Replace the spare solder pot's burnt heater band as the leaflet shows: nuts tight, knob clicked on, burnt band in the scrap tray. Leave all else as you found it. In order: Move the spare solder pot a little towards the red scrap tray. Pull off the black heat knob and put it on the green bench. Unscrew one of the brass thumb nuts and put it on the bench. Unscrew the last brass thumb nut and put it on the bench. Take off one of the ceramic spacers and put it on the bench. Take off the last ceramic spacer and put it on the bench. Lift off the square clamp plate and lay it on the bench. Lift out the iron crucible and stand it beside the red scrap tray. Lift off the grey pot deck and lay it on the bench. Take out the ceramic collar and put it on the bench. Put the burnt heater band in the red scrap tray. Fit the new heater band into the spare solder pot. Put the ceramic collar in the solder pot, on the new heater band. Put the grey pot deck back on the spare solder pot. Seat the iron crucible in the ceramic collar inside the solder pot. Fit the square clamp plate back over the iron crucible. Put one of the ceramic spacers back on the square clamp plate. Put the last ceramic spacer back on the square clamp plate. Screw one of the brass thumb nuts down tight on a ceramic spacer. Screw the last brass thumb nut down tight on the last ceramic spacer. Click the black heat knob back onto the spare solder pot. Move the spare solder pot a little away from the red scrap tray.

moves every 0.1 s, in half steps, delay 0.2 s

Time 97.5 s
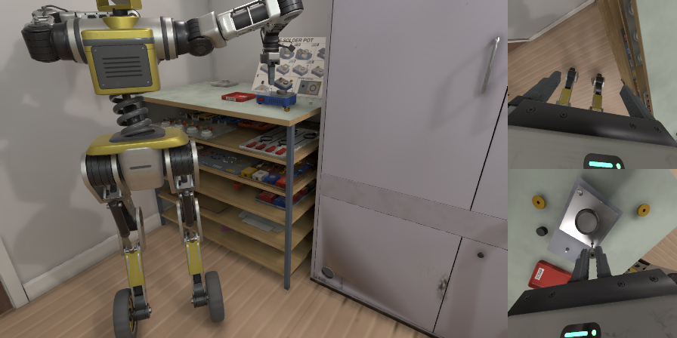C524 R517553590500600500517500401014e526482521 L378541593500600500597500526110e315489558

R482490519500520500500
R460480540500542500500
R441484558500550500500
R429496566500550500500
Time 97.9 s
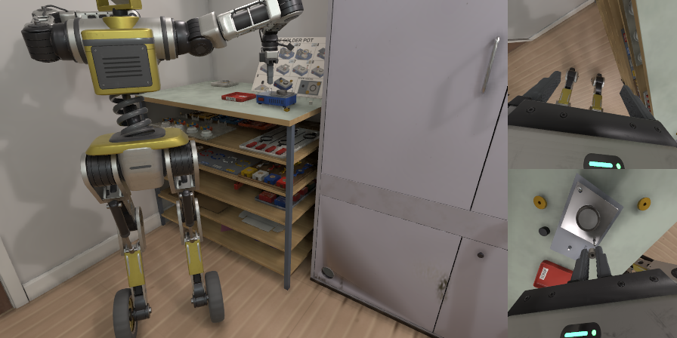C524 R514552593500600500507500400014e526482522 L379541592500600500597500526110e315489558

R429512566500550500500
R438526561500546500500
R463542537500528500500
R486552514
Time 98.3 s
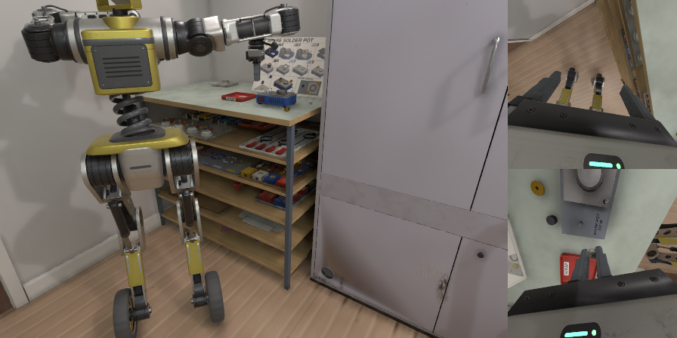C524 R500552606500600499471499404014e527494537 L378541593500600500597500526110e315489558

R499554502503502500500
R501552498
R500550500
R500550500
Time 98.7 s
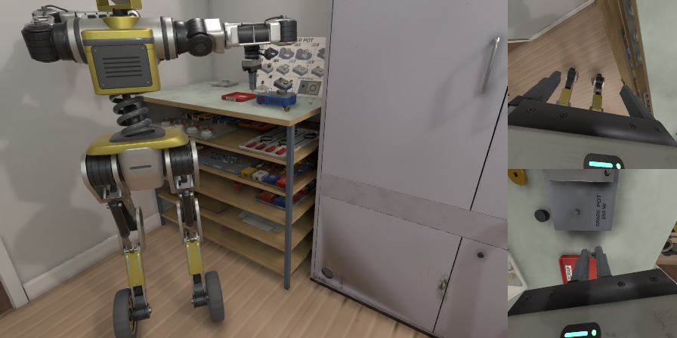C524 R497561609500600500463500407014e526502544 L378541592500600500597500526110e315489558

R498548499
R500540500
R500524500
hold
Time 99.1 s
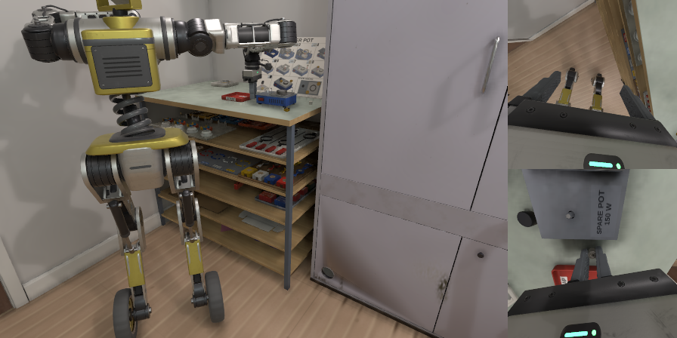C524 R497572609500600500463500407014e525504544 L378541593500600500597500526110e315489558

hold
hold
R500498500500500500514
hold
R500500500
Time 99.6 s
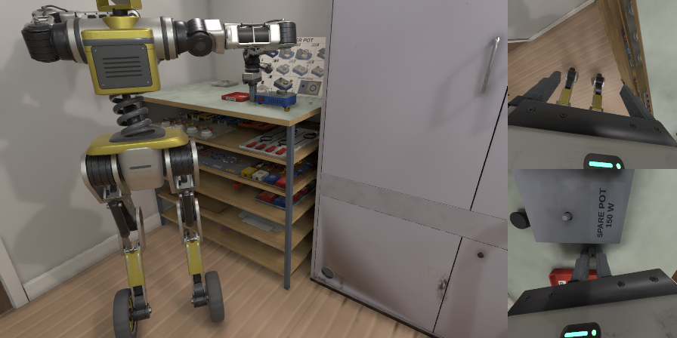C524 R497575609500600500463500407014e525505545 L378541593500600500597500526110e315489558

hold
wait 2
R500476500
R500450500
R500434500
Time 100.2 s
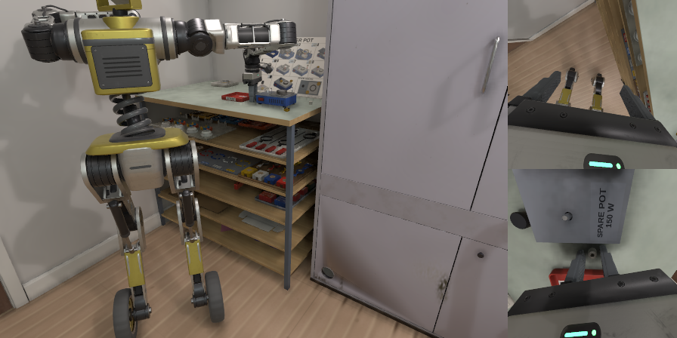C524 R497575609500600500463500407028e525504545 L378541593500600500597500526110e315489558

R500434500500500500540
R500430500500500500540
R507430498500502500540
R531438484499506502534
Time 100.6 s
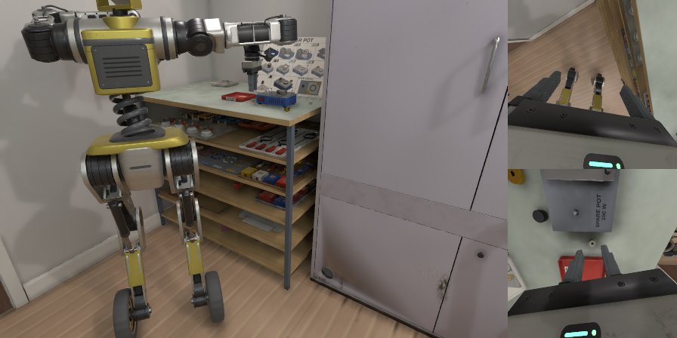C524 R497563609500600500463500407032e526501543 L378541593500600500597500526110e315489558

R559450468497512500500e506446454
R579468456498516499500e504436437
R586486453500516500500
R590502452500516500500
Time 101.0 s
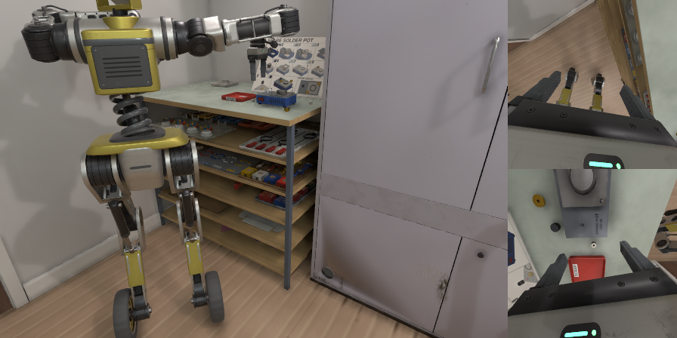C524 R505549605500600500458500409097e527494538 L378541593500600500597500526110e315489558

R586514453500516500500
R571528462500516500500
R550534473500516500500
R527524486
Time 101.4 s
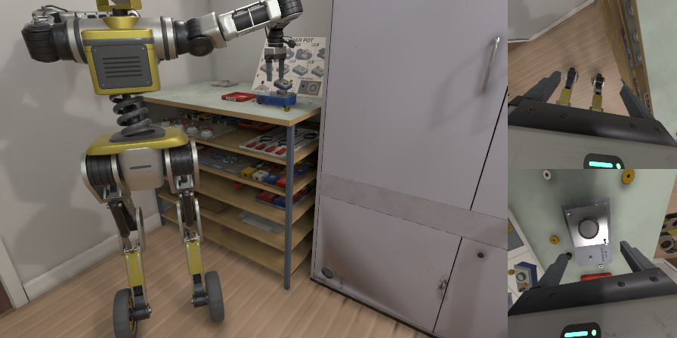C524 R522549596500600500448500414097e526483525 L378541593500600500597500526110e315489558

hold
R500502500
hold
R500504500
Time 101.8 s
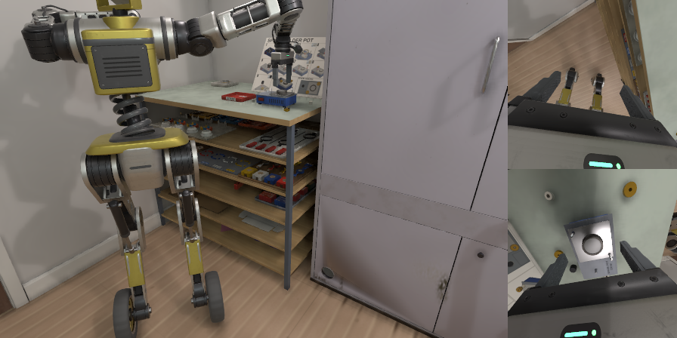C524 R529554592500600500442500418097e526481522 L378541593500600500597500526110e315489558

R500520500500502500500
R500538500
R498546499
R498542499
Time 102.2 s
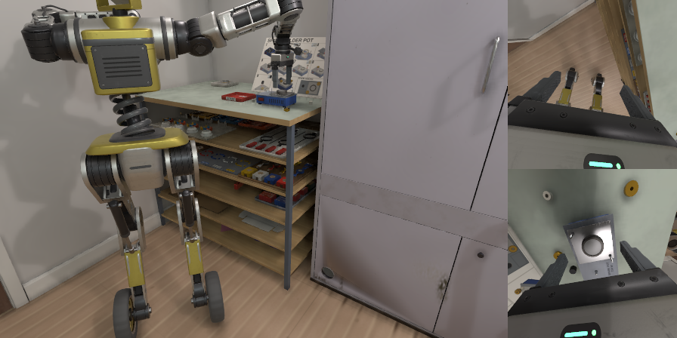C524 R529557592500600500442500419097e526482523 L378541592500600500597500526110e315489558

R500526500
hold
R500500500
hold
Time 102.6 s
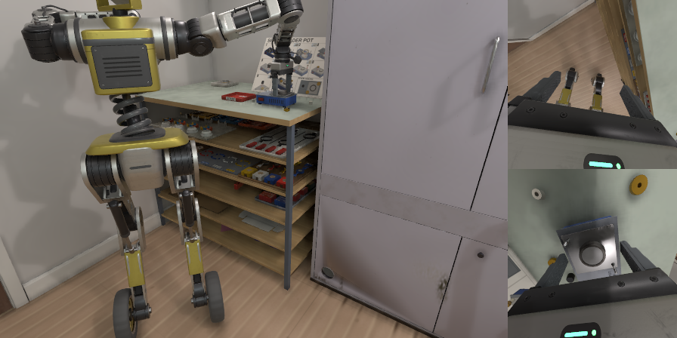C524 R529564592500600500442500419097e526483525 L378541593500600500597500526110e315489558

R500500500500500500460
R500500500500500500460
R500500500500500500460
R500500500500500500490
R500496500500500500490
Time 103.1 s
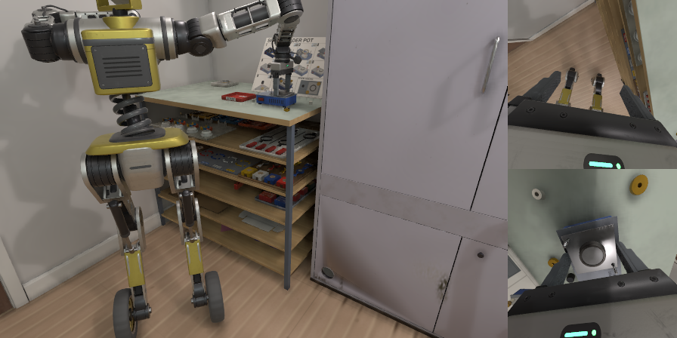C524 R529564592500600500442500419083e526483525 L378541593500600500597500526110e315489558

R500480500500500500490
R500464500
R500454500
R500454500
R500470500
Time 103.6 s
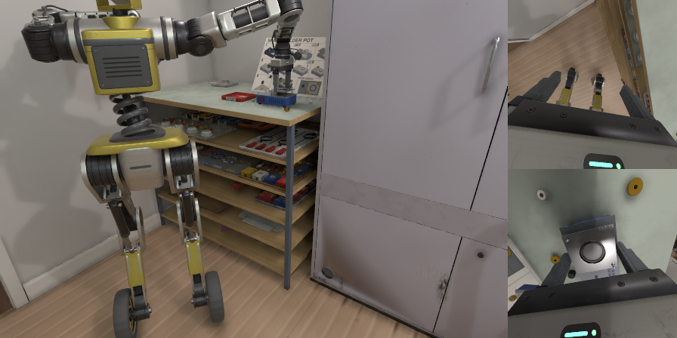C524 R529559592500600500442500419083e526482524 L378541593500600500597500526110e315489558

hold
hold
hold
R485482480e498494480
R467466458
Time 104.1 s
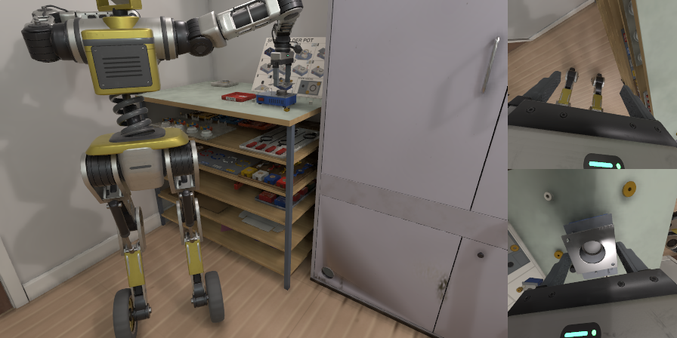C524 R529554592500600500442500419083e525481522 L378541593500600500597500526110e315489558

R450466437
R442484425
R439510423
R442534425497502500500
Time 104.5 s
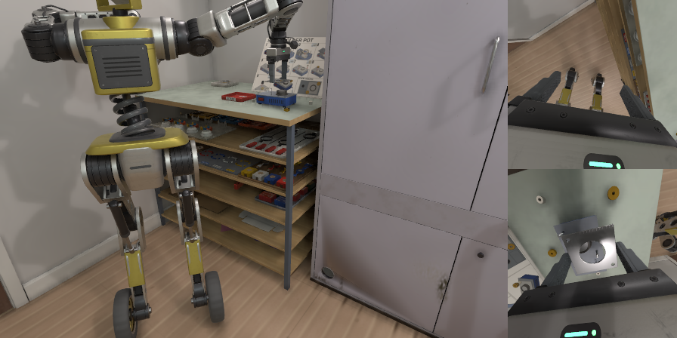C524 R522549584500600501442500419083e524477514 L378541593500600500597500526110e315489558

R452562441
R468582459
R482586478
R492578491
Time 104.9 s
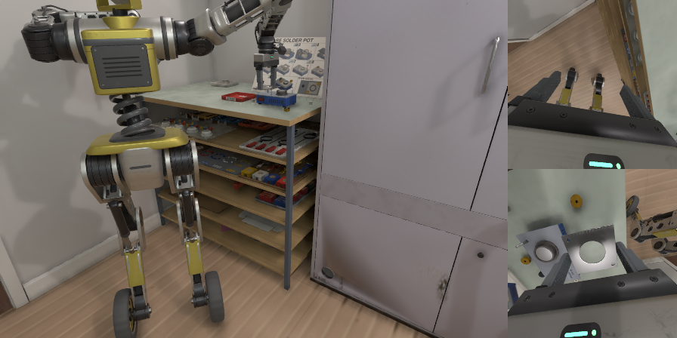C524 R510556569500600500441500419083e520472504 L378541592500600500597500526110e315489558

R497564498e516520528
R500548500e513520518
R500524500
hold
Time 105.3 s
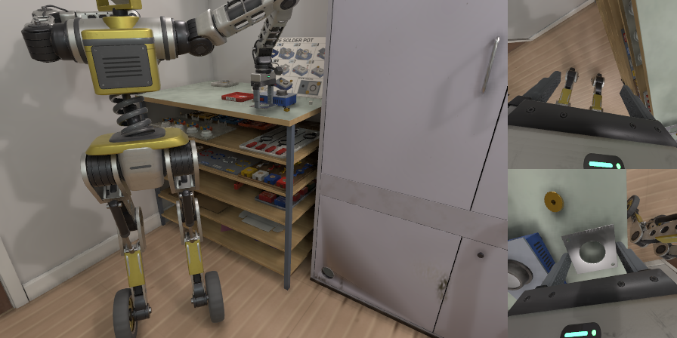C524 R508572566500600499441499419083e522475510 L378541593500600500597500526110e315489558

hold
hold
R500500500
R500500500500500500514
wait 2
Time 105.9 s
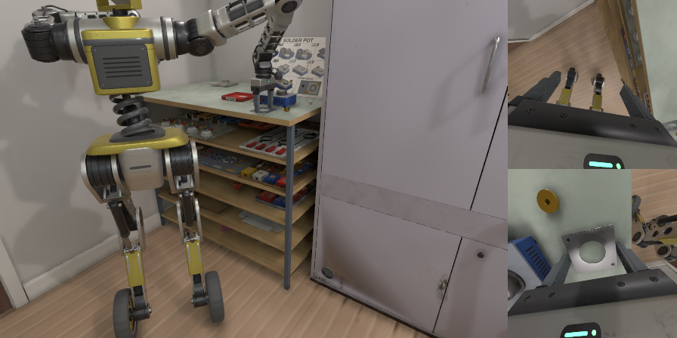C524 R508576566500600499441499419083e523477512 L378541593500600500597500526110e315489558

hold
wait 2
R500478500500500500461
R500452500
R505428504
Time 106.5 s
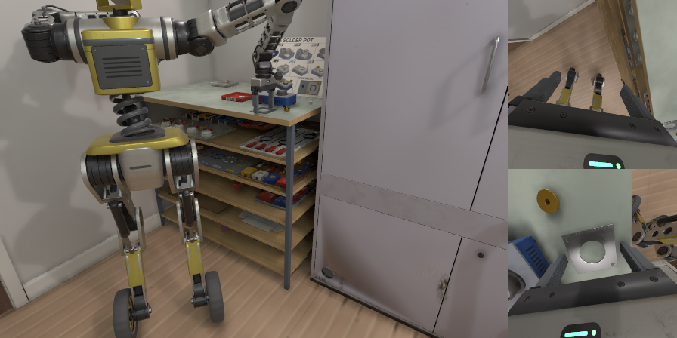C524 R508576566500600499441499419097e523477512 L378541593500600500597500526110e315489558

R508416512
R520416526
R530424539
R543442555
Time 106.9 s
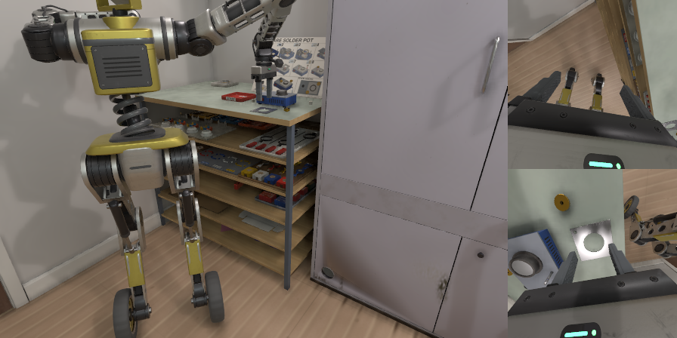C524 R509562567500600500441500419058e520472505 L378541593500600500597500526110e315489558

R553464568
R558490575500498500500
R557510573
R549524560
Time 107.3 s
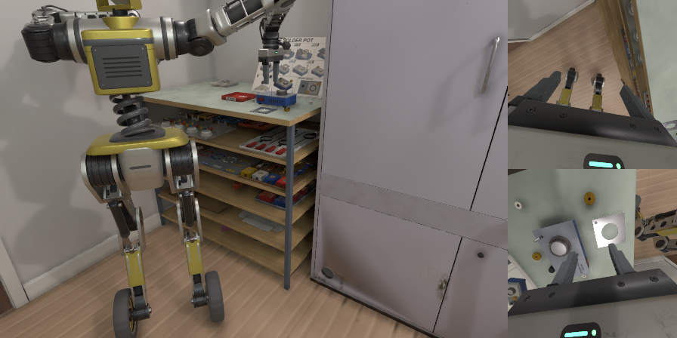C524 R516550576500600500441500419058e522474510 L378541592500600500597500526110e315489558

R536532544
R520524523
hold
hold
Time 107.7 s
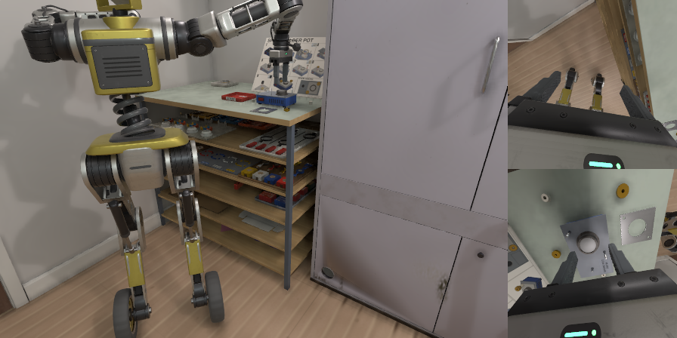C524 R528553591499600499442499419058e525480522 L378541593500600500597500526110e315489558

hold
R500518500
R500538500
R500544500
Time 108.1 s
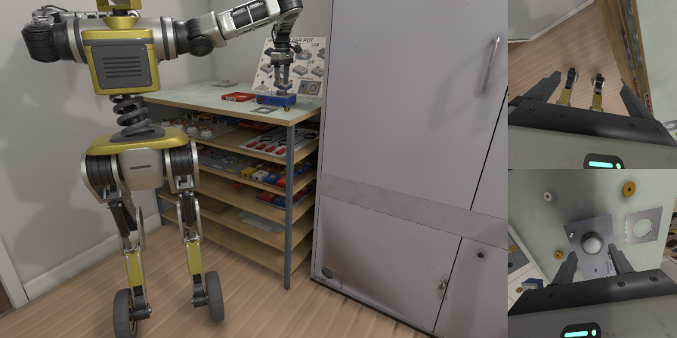C524 R528554592500600499442500419058e525481522 L378541593500600500597500526110e315489558

R500538500
R500524500
hold
hold
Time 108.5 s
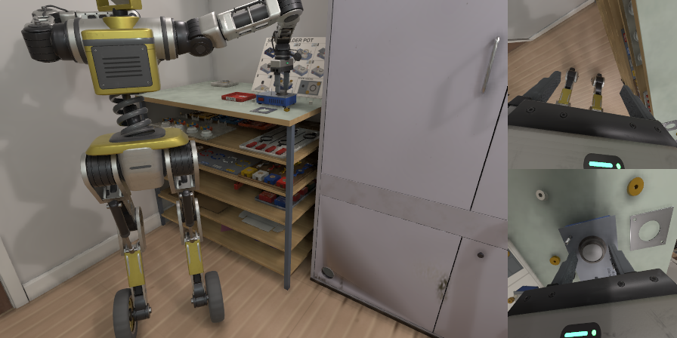C524 R529562592500600499442500419058e526483524 L378541593500600500597500526110e315489558

hold
R500498500500500500460
R500500500500500500460
R500500500500500500460
R500500500500500500490
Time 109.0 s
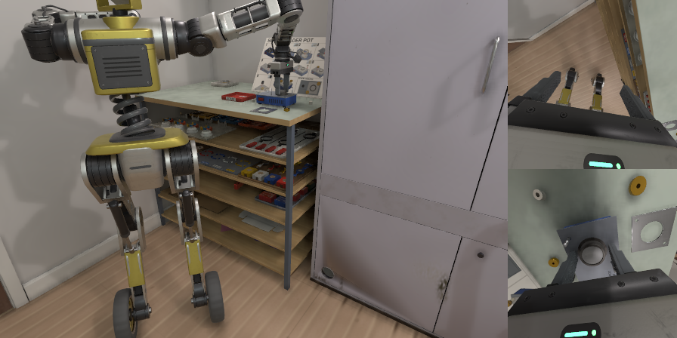C524 R529563592500600500442500419047e526483525 L378541593500600500597500526110e315489558

R500490500500500500490
R500470500502500501490e500500490
R499450502
R500438500
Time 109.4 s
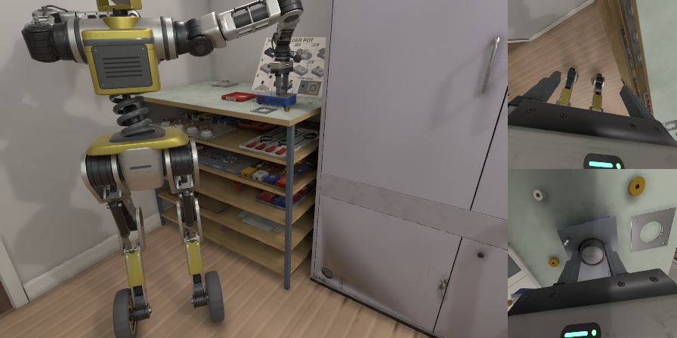C524 R529562592500600499442499419044e526483525 L379541593500600500597500526110e315489558

R500438500
R500444500
R500458500
hold
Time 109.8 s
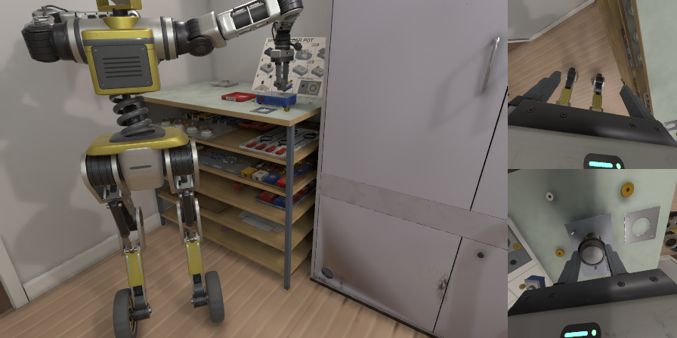C524 R528551592500600500442500419044e525481521 L378541593500600500597500526110e315489558

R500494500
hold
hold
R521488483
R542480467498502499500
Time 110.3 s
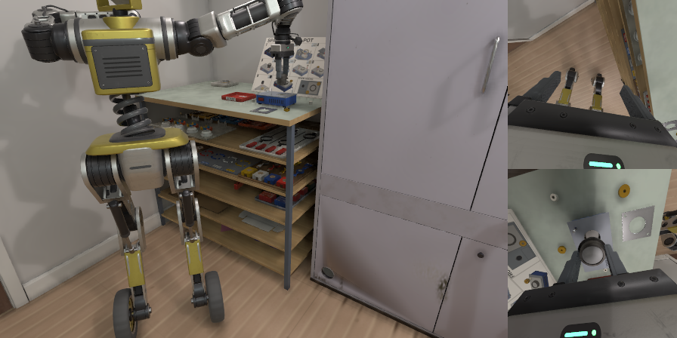C524 R528546592499600500441500419044e525480521 L379541593500600500597500526110e315489558

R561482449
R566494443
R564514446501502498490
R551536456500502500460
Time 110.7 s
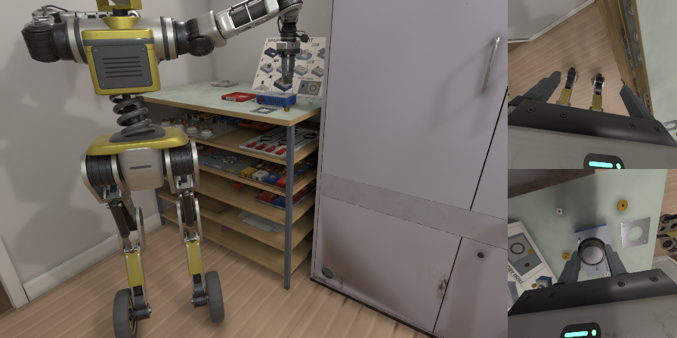C524 R536544586500600500441500419045e524478516 L378541593500600500597500526110e315489558

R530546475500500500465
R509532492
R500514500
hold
